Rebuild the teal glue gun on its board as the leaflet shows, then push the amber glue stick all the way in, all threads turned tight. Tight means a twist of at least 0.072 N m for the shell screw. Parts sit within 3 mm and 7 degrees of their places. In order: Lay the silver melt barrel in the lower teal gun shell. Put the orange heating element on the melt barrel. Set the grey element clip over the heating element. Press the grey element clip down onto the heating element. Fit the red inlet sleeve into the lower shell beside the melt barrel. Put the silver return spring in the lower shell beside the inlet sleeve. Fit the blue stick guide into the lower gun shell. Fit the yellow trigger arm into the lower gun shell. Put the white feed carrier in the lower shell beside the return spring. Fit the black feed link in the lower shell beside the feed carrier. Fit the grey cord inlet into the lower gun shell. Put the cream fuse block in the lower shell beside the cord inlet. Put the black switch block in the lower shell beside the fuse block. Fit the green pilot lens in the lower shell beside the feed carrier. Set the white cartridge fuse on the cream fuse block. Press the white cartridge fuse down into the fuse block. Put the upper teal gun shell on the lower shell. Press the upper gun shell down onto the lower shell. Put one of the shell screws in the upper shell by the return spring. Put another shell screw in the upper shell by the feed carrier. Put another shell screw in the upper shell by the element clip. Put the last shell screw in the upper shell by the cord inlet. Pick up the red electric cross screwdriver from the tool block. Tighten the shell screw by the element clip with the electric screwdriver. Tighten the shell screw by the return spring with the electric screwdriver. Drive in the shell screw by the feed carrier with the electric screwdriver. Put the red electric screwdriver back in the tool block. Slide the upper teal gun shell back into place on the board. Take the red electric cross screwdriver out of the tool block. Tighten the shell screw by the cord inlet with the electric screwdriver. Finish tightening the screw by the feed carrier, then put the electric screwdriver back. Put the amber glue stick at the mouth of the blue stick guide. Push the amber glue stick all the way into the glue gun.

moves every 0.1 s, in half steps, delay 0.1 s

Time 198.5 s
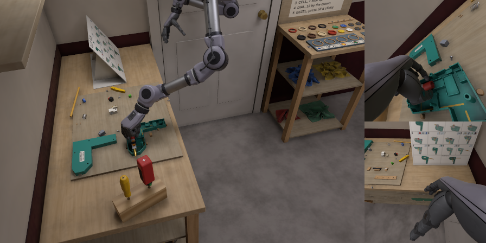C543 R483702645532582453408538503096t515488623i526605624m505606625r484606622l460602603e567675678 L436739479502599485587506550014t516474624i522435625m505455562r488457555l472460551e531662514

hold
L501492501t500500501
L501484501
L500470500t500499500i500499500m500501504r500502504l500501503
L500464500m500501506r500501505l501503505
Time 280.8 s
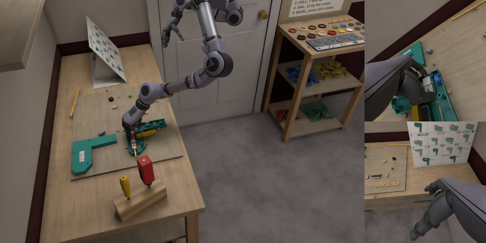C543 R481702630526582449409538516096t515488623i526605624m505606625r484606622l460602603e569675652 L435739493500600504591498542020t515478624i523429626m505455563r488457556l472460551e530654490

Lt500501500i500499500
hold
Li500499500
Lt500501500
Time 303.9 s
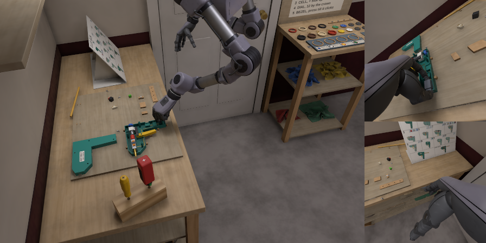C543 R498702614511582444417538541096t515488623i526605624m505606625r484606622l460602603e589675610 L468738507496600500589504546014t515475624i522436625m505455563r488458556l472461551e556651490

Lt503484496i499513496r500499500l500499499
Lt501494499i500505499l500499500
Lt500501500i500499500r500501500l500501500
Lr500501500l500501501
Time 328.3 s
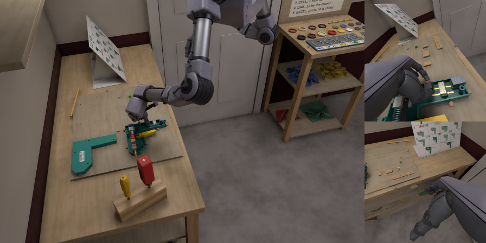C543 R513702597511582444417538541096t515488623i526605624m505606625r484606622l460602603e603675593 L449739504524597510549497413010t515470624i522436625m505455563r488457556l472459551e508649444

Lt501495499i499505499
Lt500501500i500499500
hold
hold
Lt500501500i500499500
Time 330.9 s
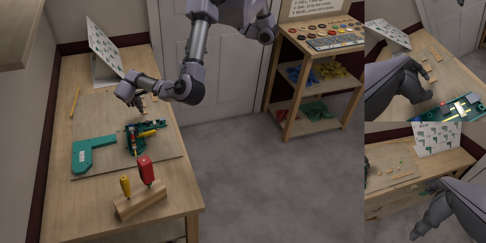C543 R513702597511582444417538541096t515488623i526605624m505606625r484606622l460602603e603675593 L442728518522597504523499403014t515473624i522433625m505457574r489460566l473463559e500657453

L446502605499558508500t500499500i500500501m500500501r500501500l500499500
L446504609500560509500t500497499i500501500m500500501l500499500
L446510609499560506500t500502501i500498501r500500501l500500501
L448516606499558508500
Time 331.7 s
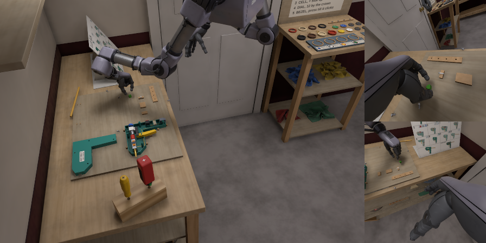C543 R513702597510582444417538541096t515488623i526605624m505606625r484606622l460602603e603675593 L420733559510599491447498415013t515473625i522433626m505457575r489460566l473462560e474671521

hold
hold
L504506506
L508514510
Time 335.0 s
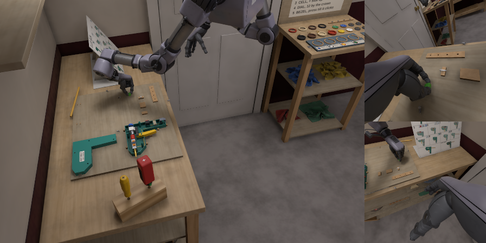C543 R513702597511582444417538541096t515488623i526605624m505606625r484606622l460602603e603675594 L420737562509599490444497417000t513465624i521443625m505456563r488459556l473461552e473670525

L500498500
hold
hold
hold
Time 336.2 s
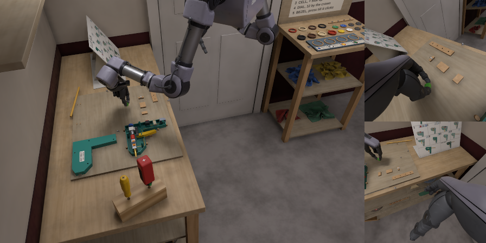C543 R513702597511582444417538541096t515488623i526605624m505606625r484606622l460602603e603675594 L423730527512598484504484401001t513465624i521443625m505455563r488458556l472461551e489673485

L508506381489440504500
L508512385489442504500
L507520402492450503500
L505526426494460504500
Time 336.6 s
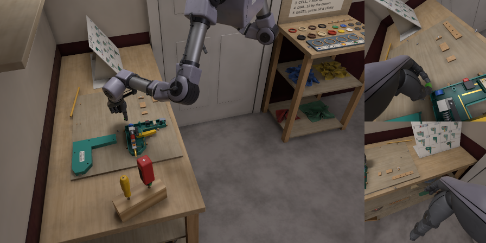C543 R513702597511582444417539541096t515488623i526605624m505606625r484606622l460602603e603675594 L426731501517597482546476414001t516465624i521443625m505455563r488457556l472460550e496659457

L504518462495478502500
L502508486
Lt503480493
hold
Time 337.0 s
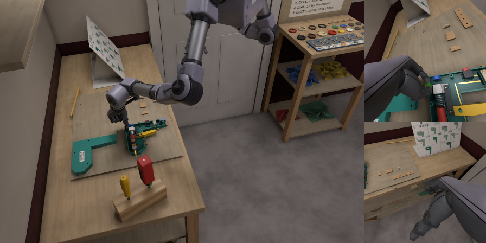C543 R513702597511582444417538541096t515488623i526605624m505606625r484606622l460602603e603675594 L426734494519597482557475422001t516465624i521443625m505455563r488457556l472460550e499654451

hold
L499506502
L497514501
L497514501
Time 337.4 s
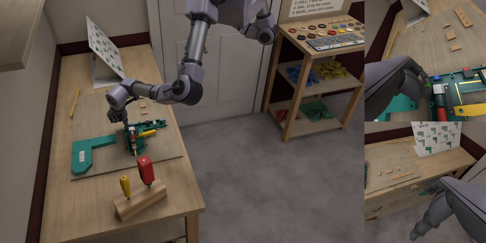C543 R513702597511582444417538541096t515488623i526605624m505606625r484606622l460602603e603675593 L426735494519597482557475422001t515465624i521443625m505455563r488457556l472460550e499655451

L498510499
L498506499
L497504501
L497502503
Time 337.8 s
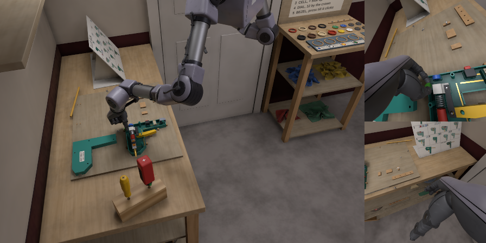C543 R513702597511582444417538541096t515488623i526605624m505606625r484606622l460602603e603675593 L426737494519597482557475422001t515465624i521443625m505455563r488457556l472460550e500657453

L496502505501502503500
L498500504505500502500
L500500500512500503500
L502502496524500504500
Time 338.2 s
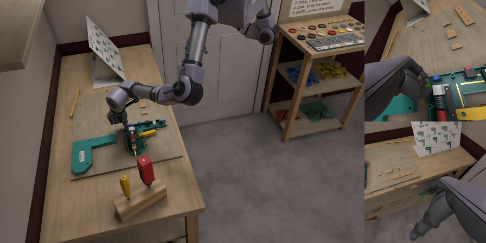C543 R513702597511582444417538541096t515488623i526605624m505606625r484606622l460602603e603675593 L425738494518597485557477421001t515466624i521444625m505455563r488457556l472460550e500657454

L503502493533500509500
L501502492532500508500
L501502492525500507500
L501500498514500504500
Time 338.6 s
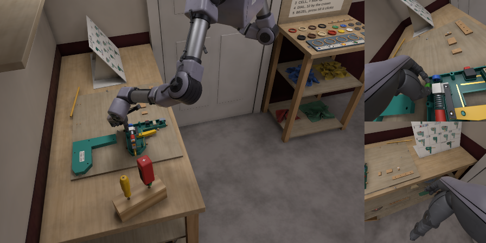C543 R513702597511582444417538541096t515488623i526605624m505606625r484606622l460602603e603675594 L426738493512599505557497418001t514466624i521444625m505455563r488457556l472460550e498650447

L500500500
hold
hold
Lt502490497i499509497
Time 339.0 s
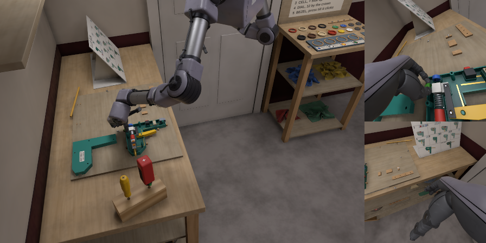C543 R513702597511582444417538541096t515488623i526605624m505606625r484606622l460602603e603675594 L426738493511599509557501418001t514466624i521444625m505455563r488457556l472460550e497648446

Lt500501500i500501500
Li500499500
hold
Lt501500500i500499500
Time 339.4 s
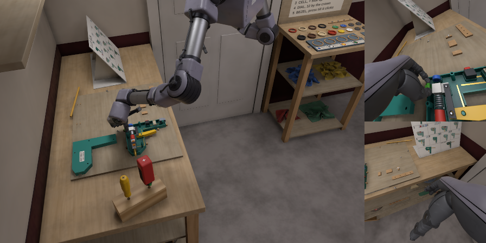C543 R513702597511582444417538541096t515488623i526605624m505606625r484606622l460602603e603675593 L426738493511599509557501418004t514468625i521442625m505455563r488457556l472460550e497648446

Lt500501500
Lt500504500i500496500
Li500495499
hold
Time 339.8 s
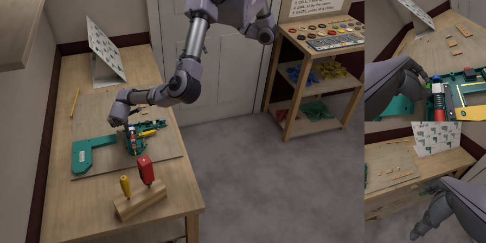C543 R513702597511582444417538541096t515488623i526605624m505606625r484606622l460602603e603675593 L426738493511599509557501418008t514471625i522440625m505455563r488457556l472460550e497648446

Li500497500m500500501
Lt501500500m500501505r500502504l500501504
Lt501499500m500502507r500503506l500501505
L500494500i500500501m500501507r500502507l500501504
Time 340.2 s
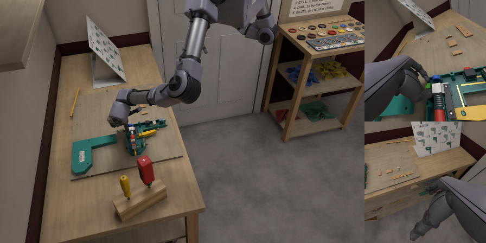C543 R513702597511582444417538541096t515488623i526605624m505606625r484606622l460602603e603675593 L426738493511599509557501418010t515472625i522436625m505456566r488459558l472460553e497648446

L500486500m500500505l500501504
L501474498l500501503
L501464498r500500502l500501503
L500466500m500500501
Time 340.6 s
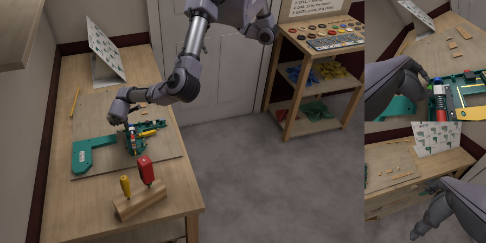C543 R513702597511582444417538541096t515488623i526605624m505606625r484606622l460602603e603675594 L426734493511599509557501418009t515471625i522436626m505457573r489460564l473462558e497644443

Lm500500501
L502496501r500500501l500500501
Lm500500501
hold
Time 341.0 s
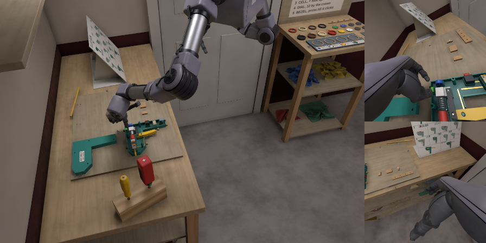C543 R513702597511582444417538541096t515488623i526605624m505606625r484606622l460602603e603675594 L426731493511599509557501418009t515471625i522436626m505457573r489460566l473462559e495639440

L501494516t500503500i500497500
L508482545499502502500t500505500i501495500
L514478576498504504500t500504500
L519484603498504505500
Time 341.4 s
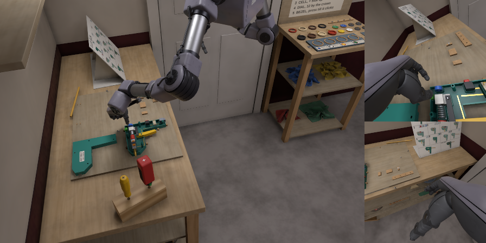C543 R513702597510582444417538541096t515488623i526605624m505606625r484606622l460602603e603675593 L427728500511599508556501417015t515475625i522433626m505457574r489460566l473462559e496640441

L521494617497504507500
L521500624497504507500
L519504623497504507500
L520508621497506507500
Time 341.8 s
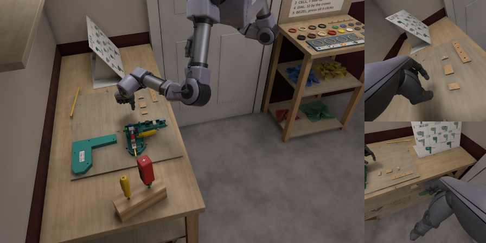C543 R513702597511582444417538541096t515488623i526605624m505606625r484606622l460602603e603675593 L431727524506600506554501416016t515476625i522431626m505457574r489460566l473462560e507661457

L522514622497506507500
L521520619495504506500
L517524602496504505500
L514530581498504505500
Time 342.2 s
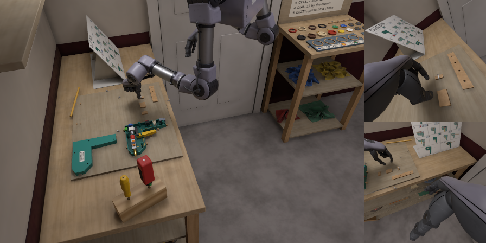C543 R513702597511582444417538541096t515488623i526605624m505606625r484606622l460602603e603675593 L435730550502600503551501414016t515476625i522431626m505457574r489460566l473462560e517680491

L509526552
L505514522
hold
hold
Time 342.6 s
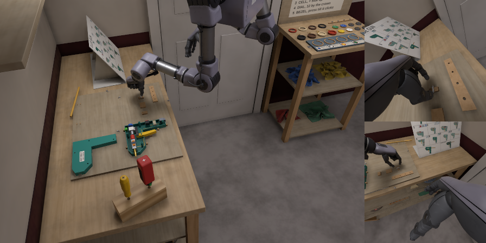C543 R513702597511582444417538541096t515488623i526605624m505606625r484606622l460602603e603675593 L436734559499600502550502413016t515476625i522431626m505457574r489460566l473462560e521682507

L502500501
L500508500500502500500
L496522498500504500500
L495530498
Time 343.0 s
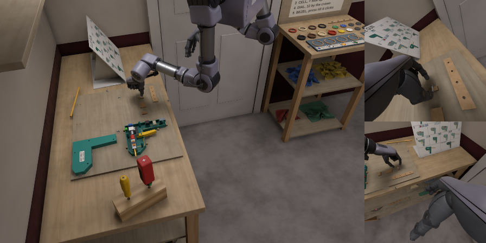C543 R513702597511582444417538541096t515488623i526605624m505606625r484606622l460602603e603675594 L436736559499600502549502413016t515476625i522431626m505457574r489460566l473462560e521682507

L498526499
L502522501
L500516500
L500508500
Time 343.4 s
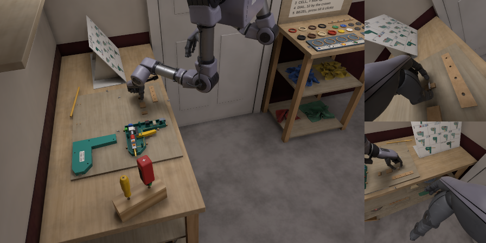C543 R513702597511582444417538541096t515488623i526605624m505606625r484606622l460602603e603675594 L436741559500600502548502412016t515476625i522431626m505457574r489460566l473462560e520682507

hold
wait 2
Lt500497500i500502500
Lt500493500i499505500
Li499505500
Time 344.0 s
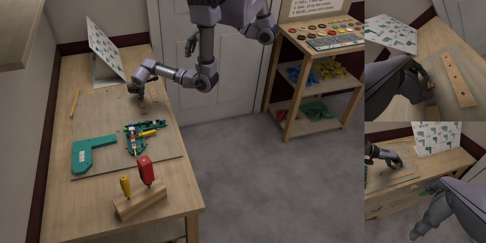C543 R513702597511582444417538541096t515488623i526605624m505606625r484606622l460602603e603675593 L436742559499600502548502412016t515475625i522432626m505457574r489460566l473462560e520682507

Lt500495500i499506500
Lt500495500i499506500
Lt500499499i500502499
Lt501495498i500505498m500500499r500500499l500500499
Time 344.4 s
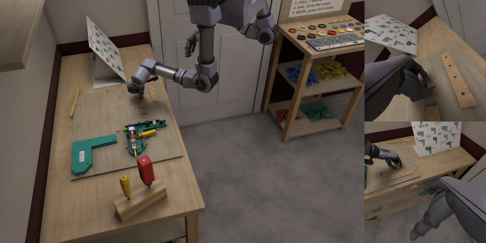C543 R513702597511582444417538541096t515488623i526605624m505606625r484606622l460602603e603675593 L436742559499600502548502412007t515469625i522438626m505457574r489460566l473462560e520682507

Lt501491497i499509497m500500497r500500497l500500497
hold
Lm500500497r500500497l500500498
Lm500500497r500500497l500500498
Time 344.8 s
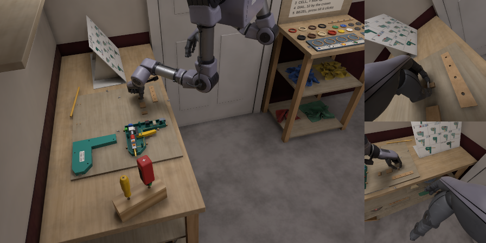C543 R513702597511582444417538541096t515488623i526605624m505606625r484606622l460602603e603675593 L436742559499600502548502412005t514468624i522439626m505457572r489460564l473462557e520682507

Lt502492498m500500497l500500498
Lm500500497r500500497l500500498
hold
L500494500m500500497r500499497l500499498
